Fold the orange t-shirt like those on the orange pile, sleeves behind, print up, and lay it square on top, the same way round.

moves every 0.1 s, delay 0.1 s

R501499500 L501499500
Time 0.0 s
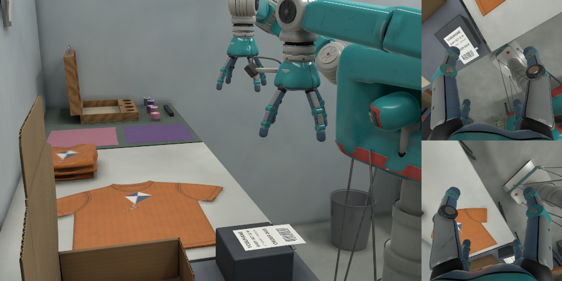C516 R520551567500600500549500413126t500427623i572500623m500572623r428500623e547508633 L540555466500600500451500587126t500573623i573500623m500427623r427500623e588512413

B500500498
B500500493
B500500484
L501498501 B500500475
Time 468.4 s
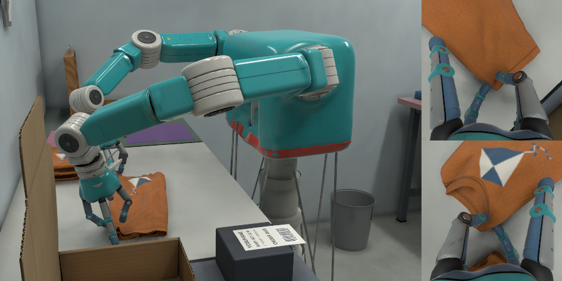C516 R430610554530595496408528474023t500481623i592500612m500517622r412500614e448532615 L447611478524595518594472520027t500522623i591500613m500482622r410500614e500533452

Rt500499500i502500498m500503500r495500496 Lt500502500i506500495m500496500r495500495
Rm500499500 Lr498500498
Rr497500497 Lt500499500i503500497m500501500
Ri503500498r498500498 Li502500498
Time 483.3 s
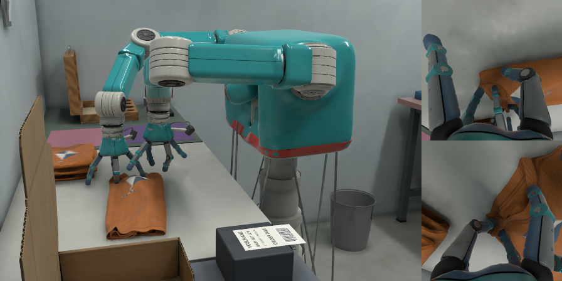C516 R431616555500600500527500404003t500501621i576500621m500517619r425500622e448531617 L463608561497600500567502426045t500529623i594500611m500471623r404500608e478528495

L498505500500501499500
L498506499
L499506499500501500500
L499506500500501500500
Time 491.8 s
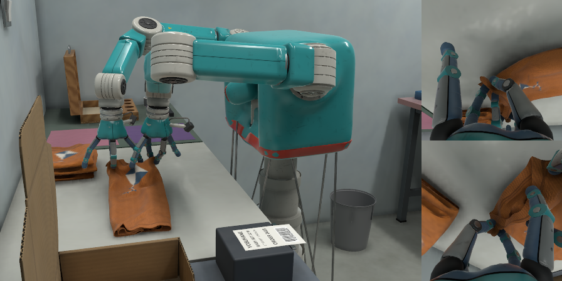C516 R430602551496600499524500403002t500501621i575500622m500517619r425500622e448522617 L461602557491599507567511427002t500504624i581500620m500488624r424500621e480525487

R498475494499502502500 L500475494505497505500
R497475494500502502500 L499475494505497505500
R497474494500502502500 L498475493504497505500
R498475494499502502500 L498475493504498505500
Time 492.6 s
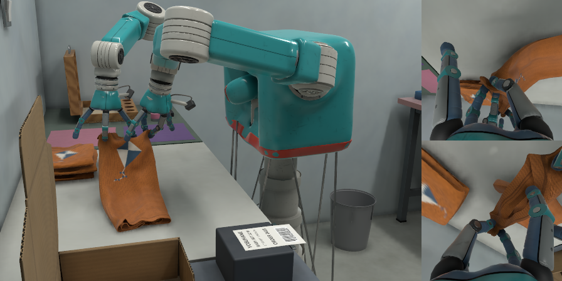C516 R427581546491600497518499402002t500501621i575500622m500517619r425500622e452511615 L459581551475595519570531436003t500503624i581500620m500488624r424500621e488512474

R497483496499501501500 L498483495504498504500
R498485496499501502500 L498485496503498503500
R498488497 L498487497502499502500
R500493498500501501500 L499492498
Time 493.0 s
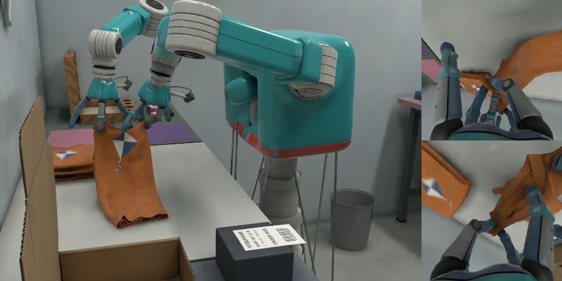C516 R425574544488599497516499401002t500501621i575500622m500517619r425500622e453508614 L457575550470593523570538439003t500503624i581500620m500487624r424500621e491510469

L500497499501499501500
hold
L502499500500500500500
hold
hold
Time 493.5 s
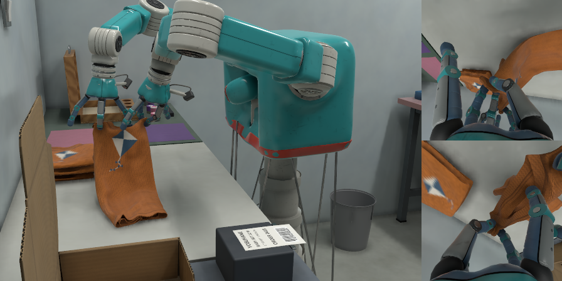C516 R425574544488599497515499401002t500501621i575500622m500517619r425500622e453508613 L457574549469592524570539440003t500503624i581500620m500487624r424500621e492509468

hold
R500493499 L500493500501500501500
R500487498 L500488498502499502500
R500484497499500501500 L501484497503499503500
R500483497499501502500 L500482497503499503500
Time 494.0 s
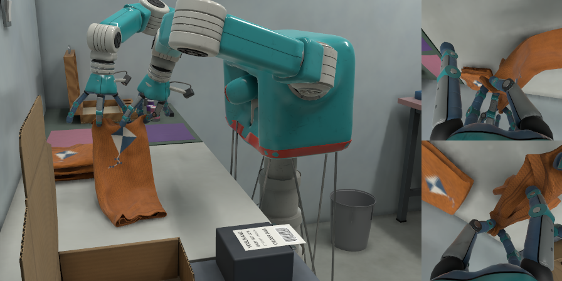C516 R425570543488599497515499401002t500501621i575500622m500517619r425500622e454507613 L457571548468591525570541441003t500503624i581500620m500487624r424500621e493509467

R498481498 L499481497504499503500
R498479497500501502500e506490496 L499480496504499504500m500540464
R499477496e508488497 L499478496504499504500
R499476497499501502500 L499477496504498504500
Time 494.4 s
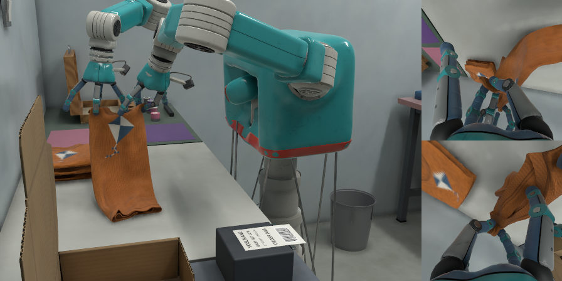C516 R424562542485599496514498401002t500501621i575500622m500517619r425500622e455503612 L456563547463588530568548445003t500503623i581500620m500487624r424500621e497506463

R497476497499501502500 L498476497505498504500e511491492
R495475497499501502500 L497475497505499504500
R496473496499501503500 L497474496505499505500
R496473497 L496473496505498505500
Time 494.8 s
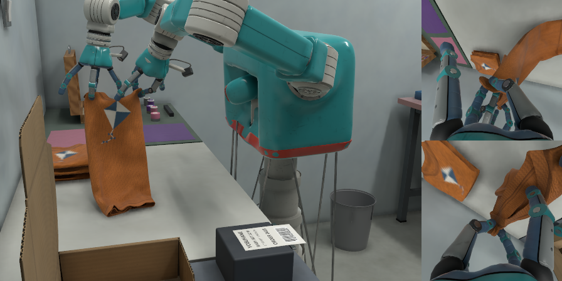C516 R422552540482598495513497401002t500501621i575500622m500517619r425500622e458499610 L454552545457583535566556450002t500502623i581500620m500487625r424500621e501503459

R496473497500501503500 L496473497505498505500
R496473497 L495473497506499505500
R494474498499500502500 L495474498505500505500t500473477
R493474500499500503500 L493474499505500505500
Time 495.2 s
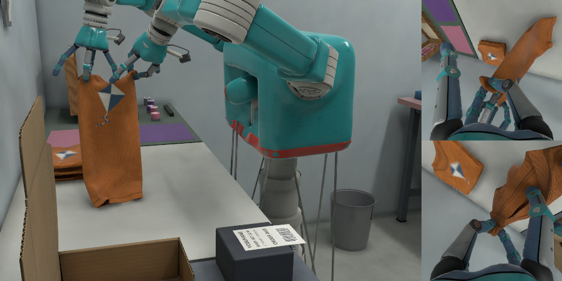C516 R420541539479598495512497401002t500501621i575500622m500517619r425500622e461496607 L452541544450576541563565457002t500502623i581500620m500486625r424500621e506501456

R492475502499500503500 L491475502505501505500
R491475503499500502500 L491476503505501505500e503496500
R489476505500500502500 L490477505504501505500
R489477507500500503500 L489478506504501505500
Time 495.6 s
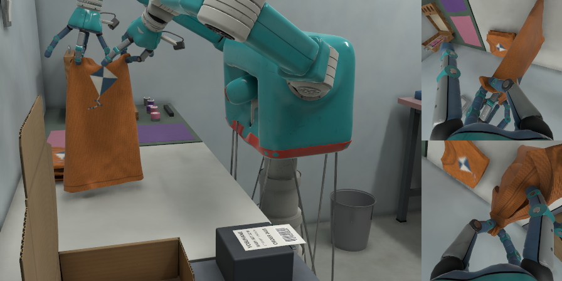C516 R416530540476597494512496401002t500501621i575500622m500517619r425500622e463494605 L447531545445569547558572461002t500501623i581500620m500486625r424500621e508500455

R489479508 L489479507504501505500
R489480508499500502500 L490481507504501504500
R490482507 L490482508503501504500
R491484507500501502500 L490483507503500504500
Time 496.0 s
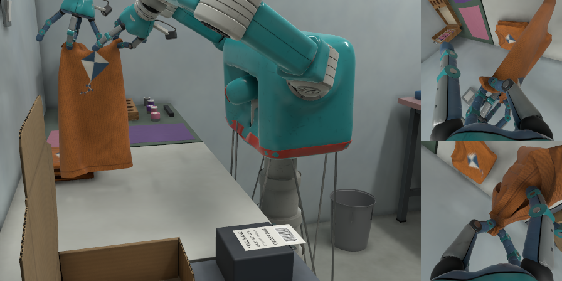C516 R411523543474596493512496401002t500501621i575500622m500517619r425500622e466494603 L443523548442564551553577464002t500501622i582500620m500486625r424500621e506499457

R495490503 L492485506503500503500
R499496501 L494488505502501503500
L496493503
hold
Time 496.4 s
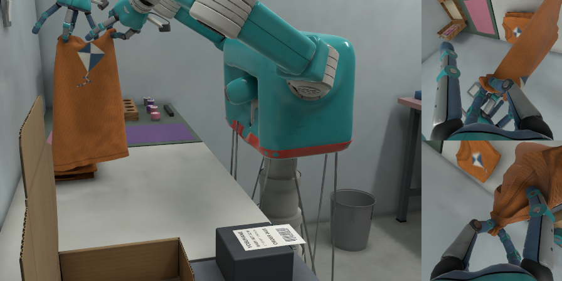C516 R409518545472596493512497401002t500501621i575500622m500517619r425500622e467494600 L438517551440558554548581467002t500501622i582500620m500486625r424500621e504498459

Lm500542462
L502498500
hold
hold
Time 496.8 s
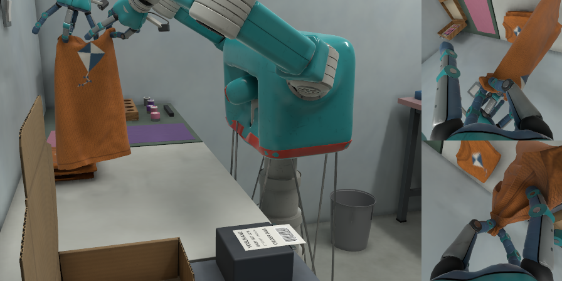C516 R409519545472596493512497401002t500501621i575500622m500517619r425500622e467494600 L438517551439558554548581467002t500501622i582500620m500486625r424500621e504499459

hold
L502497501
hold
hold
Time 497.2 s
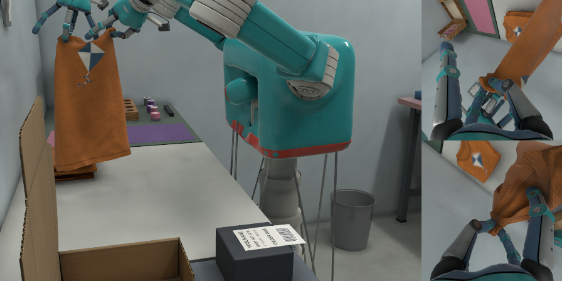C516 R409519545472596493512497401002t500501621i575500622m500517619r425500622e467494600 L438517551439558554548581467002t500501622i582500620m500486625r424500621e504498459

hold
hold
hold
hold
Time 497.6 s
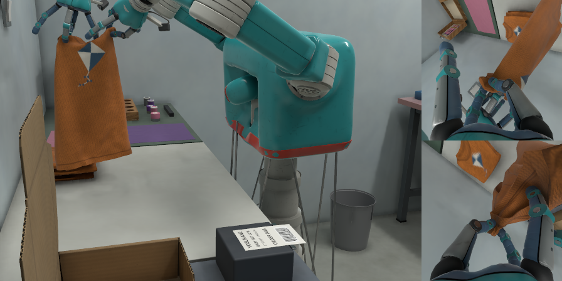C516 R409519545472596493512496401002t500501621i575500622m500517619r425500622e467494600 L438517551439558554548581467002t500501622i582500619m500486625r424500621e504498459

Rr505500502
Rr509500503
Rr516500505
Rr515500504
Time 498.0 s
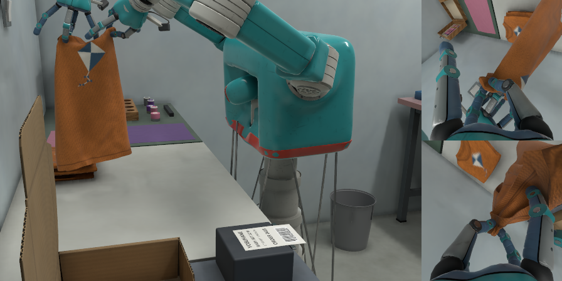C516 R409519545472596493512496401002t500501621i575500622m500517619r430500624e467494600 L438517551439558554548581467002t500501622i582500619m500486625r424500621e504498459

Rr512500502
Rr509500501
Rr507500500
Rr507500500
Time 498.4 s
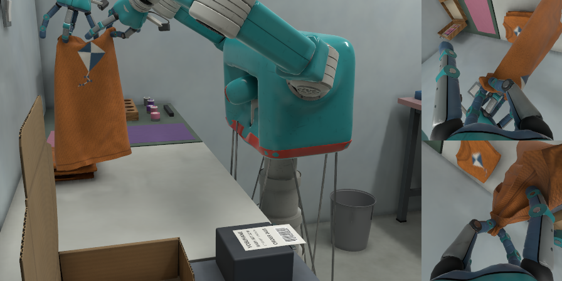C516 R409519545472596493512497401002t500501621i575500622m500517619r445500627e467494600 L438517551439558554548581467002t500501622i582500619m500486625r424500621e504498459

Rr506500499
Rr505500499
Rr505500499
Rr505500499
Rr505500498
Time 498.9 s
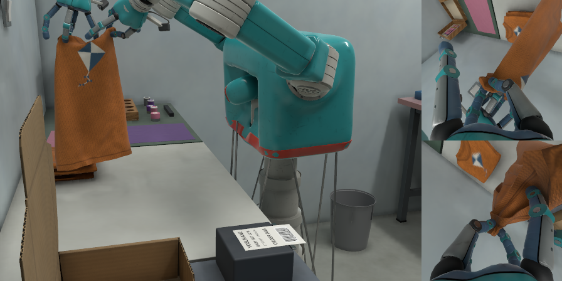C516 R409519545472596493512497401002t500501621i575500622m500517619r453500626e467494600 L438517551439558554548581467002t500501622i582500619m500486625r424500621e504498459

Rr505500498
R501498499r504500498
hold
hold
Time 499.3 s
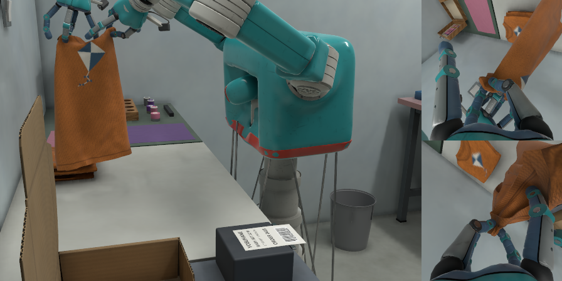C516 R409519545472596493512496401002t500501621i575500622m500517619r459500623e467494599 L438517551439558554548581467002t500501622i583500619m500486625r424500621e504498459

hold
hold
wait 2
R499496504 L500498503501500501500
R497494507499500501500 L499497506
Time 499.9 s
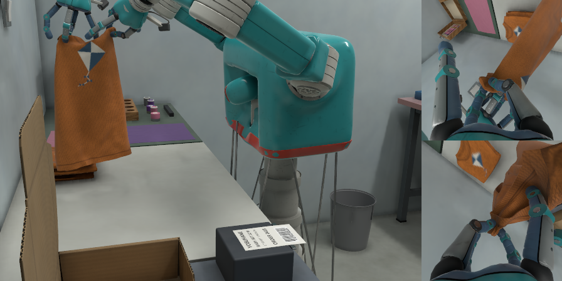C516 R409519545472596493512497401002t500501621i575500622m500517619r460500623e468494599 L438517551439558554548581467002t500501622i583500619m500486625r424500621e504498459

R496493509 L498497509501500501500
R495493511500500501500 L497497509501500501500
R495493511500500502500 L497497509502501501500
R495492512e497492514 L496497510502501502500
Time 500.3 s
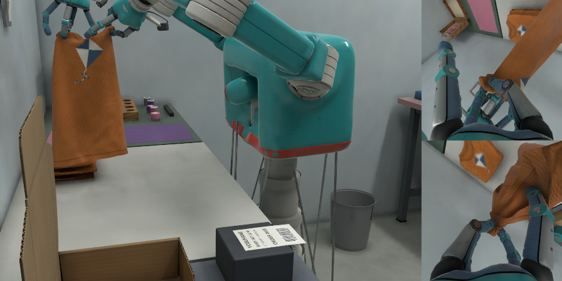C516 R407516548471596493512496401002t500501621i575500622m500517619r460500623e466492603 L437516554439556555547582468002t500501622i583500619m500486625r424500621e502498461

R494492514e499493512 L495497512501500502500
R494492514499500501500 L495497513501500502500
R493493515499500502500 L495498514502500502500
R492495516 L493498515502501502500
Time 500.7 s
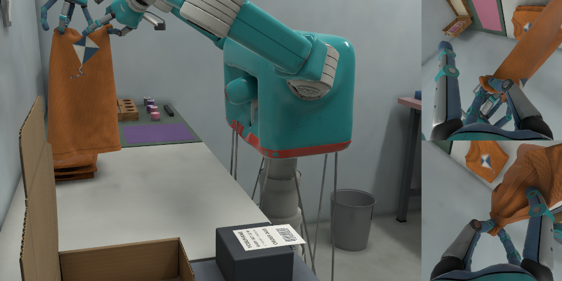C516 R404514554469595492512496401002t500501621i575500622m500517619r460500623e465489609 L434515559438554557545584470002t500501622i583500619m500486625r424500621e499498465

R492497517500500501500 L492498515502501502500e493499511
R491498517 L492498516502500502500
R491498519500500501500 L491497517502500503500
R490498519 L490499519502501503500
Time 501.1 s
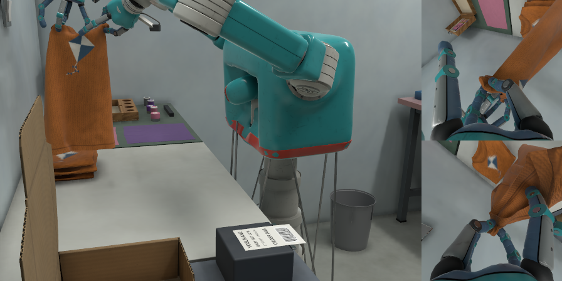C516 R400513561468594492512496401002t500501621i575500622m500517619r460500623e462488616 L430515566437550559542586472002t500501622i583500619m500486625r424500621e496498470

R489498519499500501500 L489499519503501502500
R489498519499500502500 L489498519503500502500
R489497521 L489498520502500503500
R489497521500500501500 L488498521502501503500
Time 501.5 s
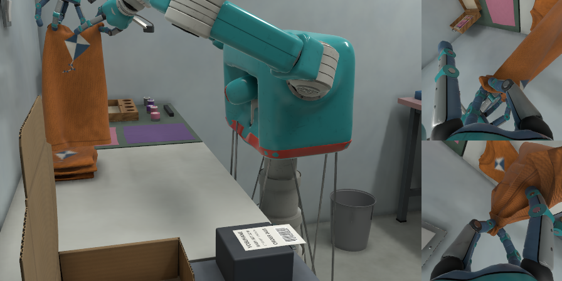C516 R395513570466594491512495401002t500501621i575500622m500517619r460500623e460488623 L425515574436546562539589475002t500501622i583500619m500486625r424500621e491500477

R489498520500500501500 L488498520503501502500
R488499519e499500512 L488499519503500502500
R489498519500500502500e499499511 L489499519502500503500
R490497519e498500511 L490499519502501503500
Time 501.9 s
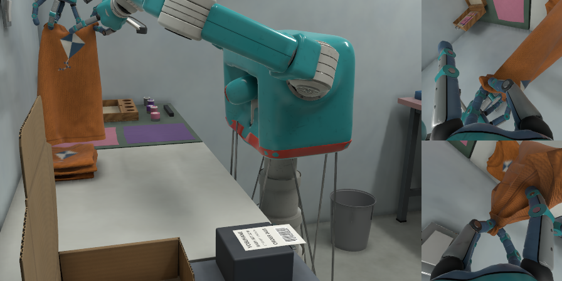C516 R389513579465593491513495401002t500501621i575500622m500517619r460500623e458488628 L419515583435541564536591478002t500500622i583500619m500485625r424500621e487502485

R490499518e497503509 L490499519502501502500
R489499518499500501500e497502509 L489499518502500502500
R490499517 L490499517502500502500
R491498516 L491499516502501502500
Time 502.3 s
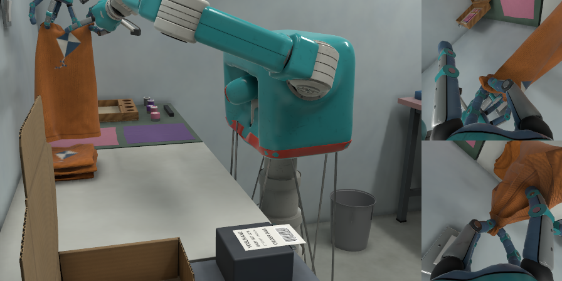C516 R384513587463593491513495401002t500501621i575500622m500517619r460500623e457489633 L414515591434537565533592481002t500500622i583500619m500485625r424500621e484504493

R491499515500500501500 L492499515502501502500
R491500515 L492500514
R491500514 L492500514501500502500
R492499513500500501500 L493499514502500502500
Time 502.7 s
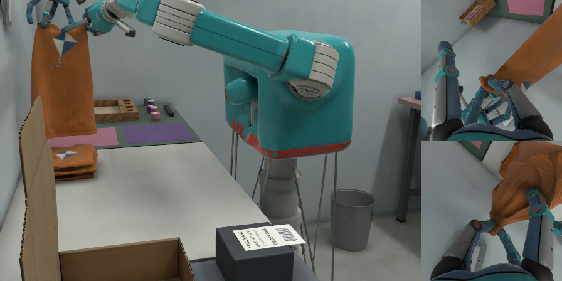C516 R380513594463592490513495401002t500501621i575500622m500517619r460500623e456490635 L410515598434534567531594483002t500500622i583500619m500485626r424500621e482506501

R493499512 L493499512
R493499512 L493499511501500501500
R494500511500501501500 L494500511501500502500
R495499509 L495500510
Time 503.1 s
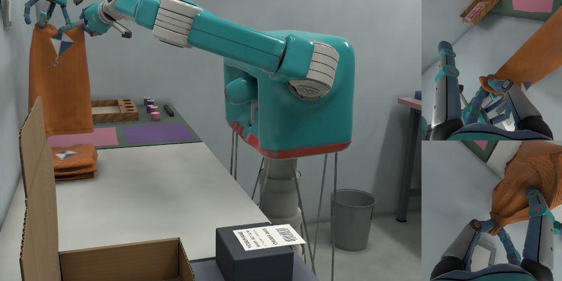C516 R376513599462592490513495401002t500501621i575500622m500517619r460500623e455492636 L407516603434532568529594485002t500500622i583500619m500485626r424500621e481508507

R495499508500500501500 L496499508501500501500
R496499507 L497498507501501501500
R498499505 L498499504
hold
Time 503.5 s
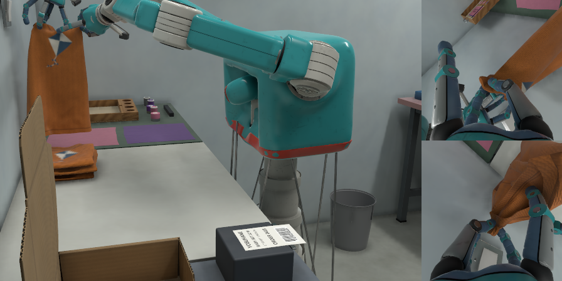C516 R374514603461592491512495401002t500501621i575500622m500517619r460500623e455493636 L404516607433529569527595486002t500500622i583500619m500485626r424500621e481510512

hold
hold
hold
hold
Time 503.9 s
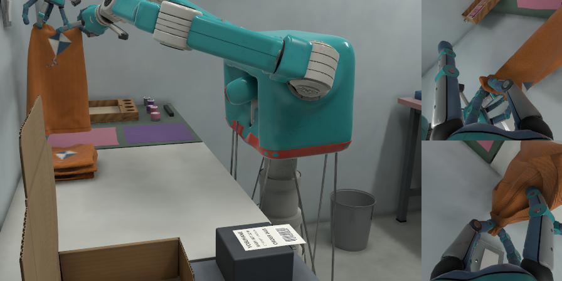C516 R373514603461592491512495401002t500501621i575500622m500517619r460500623e455493636 L404516608434529569527595486002t500500622i583500619m500485626r424500621e481510512

hold
hold
hold
hold
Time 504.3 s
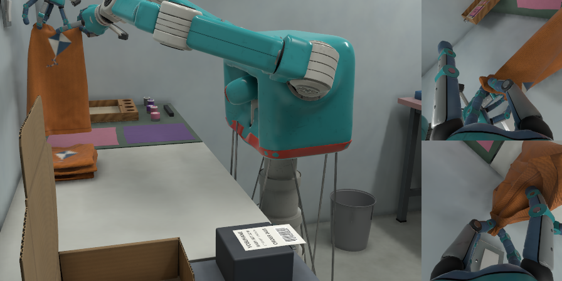C516 R373514603461592491512495401002t500501621i575500622m500517619r460500623e455493636 L403516608434529569527595486002t500500622i583500619m500485626r424500621e481510512

hold
hold
hold
hold
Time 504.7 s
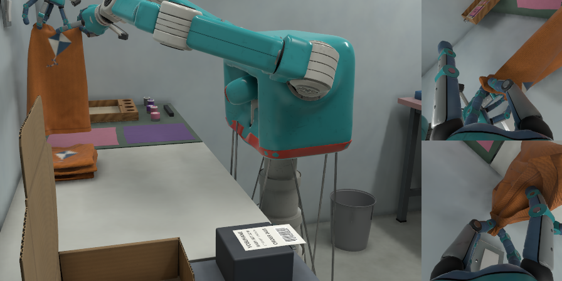C516 R373514603461592491512495401002t500501621i575500622m500517619r460500623e455493636 L403516608433529569527595486002t500500622i583500619m500485626r424500621e481510512

hold
Rm500470479
hold
hold
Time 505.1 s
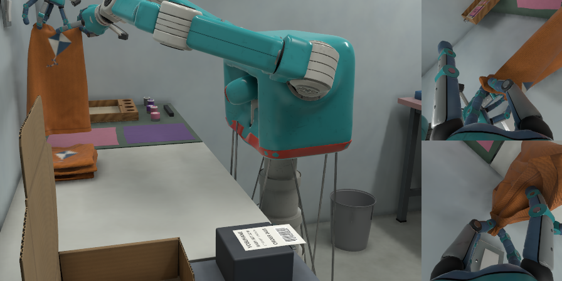C516 R373514603461592491512495401002t500501621i575500622m500517619r460500623e455493636 L403516608433529569527595486002t500500622i583500619m500485626r424500621e481510512

hold
R502501501 L503501502
R504504502 L505504503
R505506502 L505506503
R505506502 L505506502
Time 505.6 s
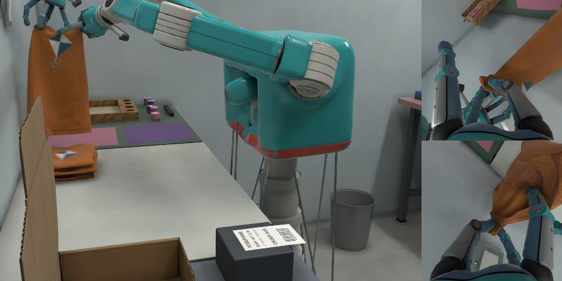C516 R374515604461592491512495401002t500501621i575500622m500517619r460500623e455493639 L404517608434529569527595486002t500500622i583500619m500485626r424500621e481510512

R505506501 L505507501
R505506502499500500500 L504507502
R504506501 L503506502
R503506501e501498507 L504507501499500499500
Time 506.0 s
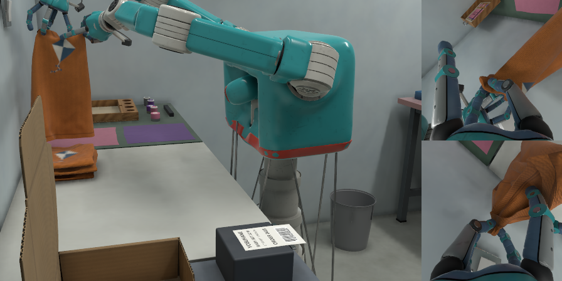C516 R376519604461592490512495401002t500501621i575500622m500517619r460500623e455493645 L406521609433529569527595486002t500500622i583500619m500485626r424500621e480512511

R503505499 L503506498498499498500
R503504496 L502504496497499498500
R503505493 L503504494496499497500
R503505490 L504504490496499496500
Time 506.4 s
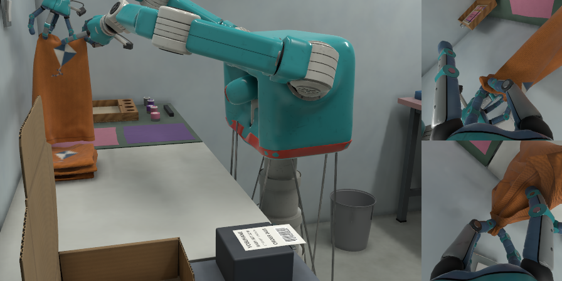C516 R376522604461592490512495401002t500501621i575500622m500517620r460500623e455493647 L406524608434532567529594484002t500500622i583500619m500485626r424500621e480512511

R504504487 L505504487495499495500
R505504486500500499500 L505503486495499495500
R505505487 L505504488495499496500
R504506487 L504505488495499496500
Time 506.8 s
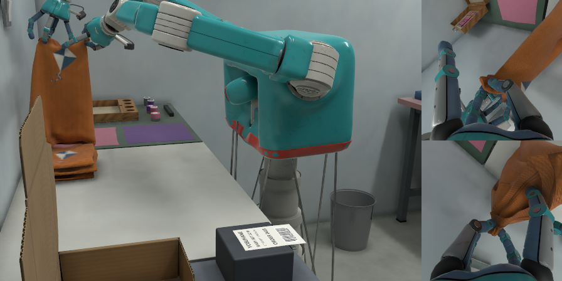C516 R378524598462592490512495401002t500501621i575500622m500517620r460500623e454493645 L408527603435541564536591478002t500500622i583500619m500485625r424500621e481510507

R504507488500500500500 L503506488495499495500
R504508488500500499500 L503507489495499495500
R503508487 L503507488495498495500
R503508487500500499500 L503508487495498495500
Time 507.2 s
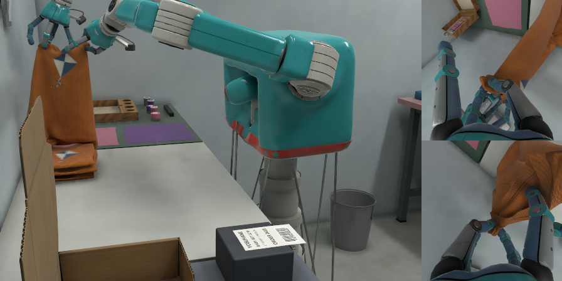C516 R379528593463592490512495401002t500501621i575500622m500517620r460500623e453495642 L409530597437550559542586472002t500500622i583500619m500485625r424500621e481509505

R504509488501500499500 L503509488495499495500
R504510488501500499500 L503509489495499495500
R503510488500500499500 L503510488495499495500
R503511487500500498500 L503511488495499495500
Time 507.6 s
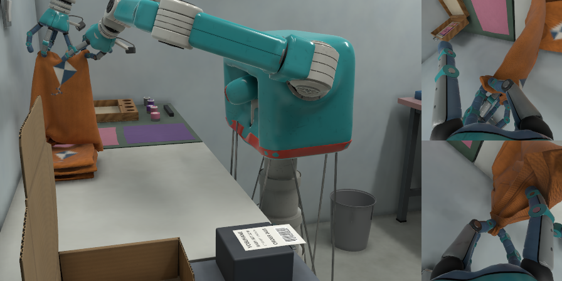C516 R380533587464593492512496401002t500501621i575500622m500517620r460500623e452497638 L410535592440559554549580466002t500500622i583500619m500485625r424500621e481508502

R503511487 L503511488495499495500
R503511488500500499500 L504511488495498495500
R504511488500500499500e499503490 L504510488495498495500
R504511488 L504509489495499494500
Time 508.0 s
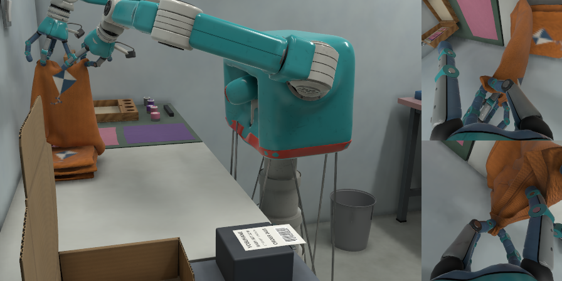C516 R381538582467594492512495401002t500501621i575500622m500517620r460500623e451500634 L411541586444567548556574462001t500500622i583500619m500486625r424500621e481509500

R504510487500500499500 L503510488495499494500
R503510488 L503510488495499495500
R503510488 L503509488495499495500
R503510488 L503508489496499495500
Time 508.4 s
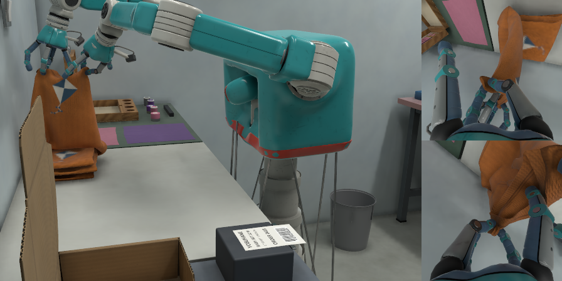C516 R382544576468594492512495401002t500501621i575500622m500517620r460500623e451502630 L412546581449575542562566457001t500500622i583500619m500486625r424500621e481509499

R504510488500499499500 L503509489496499495500
R503509489 L503509489496499495500
R503509489 L503508490496499495500
R503509490 L503508490496499496500
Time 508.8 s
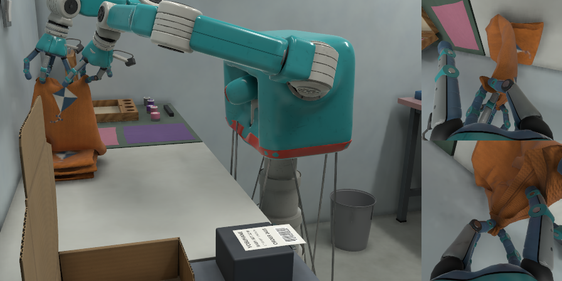C516 R383549571469595492513496401002t500501621i575500622m500517620r460500623e451505625 L413551576454581536567558454001t500500622i583500619m500486625r424500621e481510498

R504509490 L503508491497500496500
R503508491500500499500 L503507491497500496500
R503508491 L503507492497500496500
R503507492 L503507492497500496500
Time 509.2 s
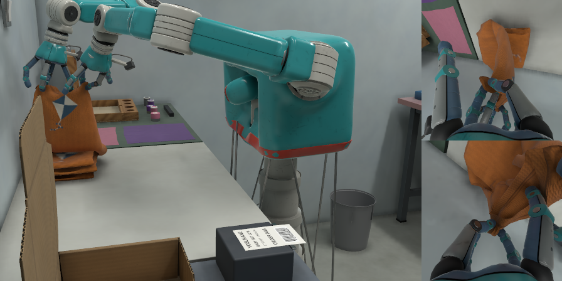C516 R384553566470595492513496401002t500501621i575500622m500517620r460500623e450507622 L414555571459586532571551452001t500500622i583500619m500486625r424500621e481511498

R503506492 L502507493497500497500
R502506493 L502506493497500497500
R502506494 L502505494498500497500
R502505494 L502504495498500498500
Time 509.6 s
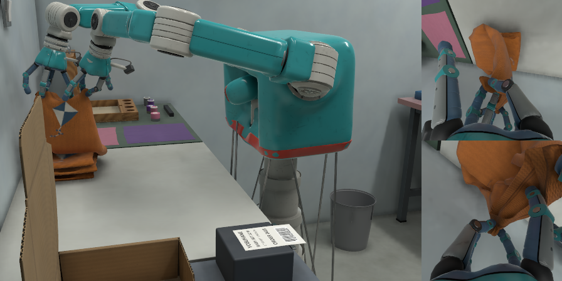C516 R384557563470595492513496401002t500501621i575500622m500517620r460500623e451510619 L415558568464589528573545450001t500500622i583500619m500486625r424500621e481512497

L502502496
R502499499
hold
hold
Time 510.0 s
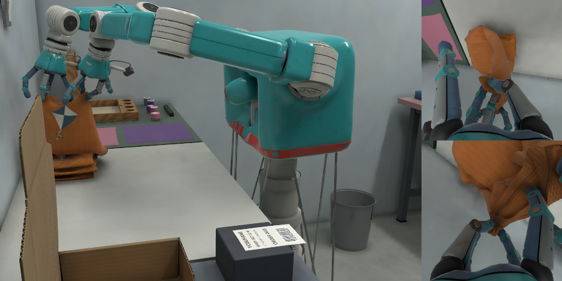C516 R385559561470595492513496401002t500501621i575500622m500517620r460500623e451511617 L415560566466590526574543449001t500500622i583500619m500486625r424500621e481513497

hold
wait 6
R501494503 L501495503501500501500
R501490505 L501490505502500503500
R501487506 L501487506503500504500
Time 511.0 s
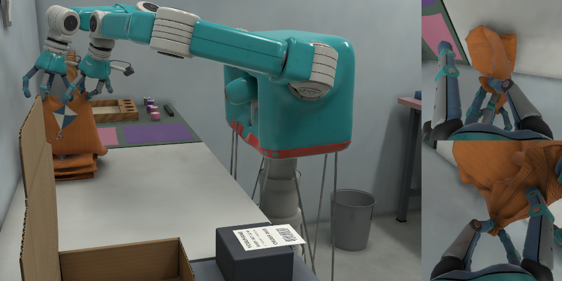C516 R385558561470595492513496401002t500501621i575500622m500517620r460500623e451511618 L415560566465590527574544449001t500500622i583500619m500486625r424500621e481513497

R501486507e501491504 L502486506504500504500
R501485508e502488505 L502485507504500504500
R501483509500501501500e502489508 L502483508504501505500
R502482509 L502482509504501506500
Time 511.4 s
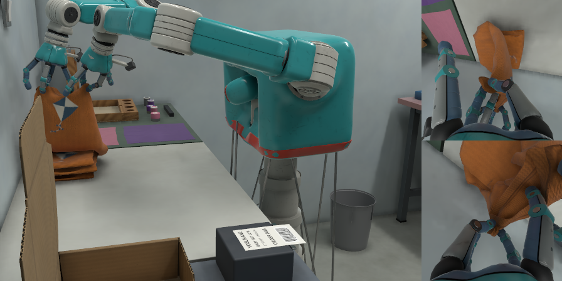C516 R385553564470595492513495401002t500501621i575500622m500517620r460500623e451506620 L415554569460586532571551452001t500500622i583500619m500486625r424500621e481511495

R502481509 L503482509505500506500
R503480509 L504481508505500506500
R505479508500500501500 L504479507505501506500
R505478508 L506478507505501507500
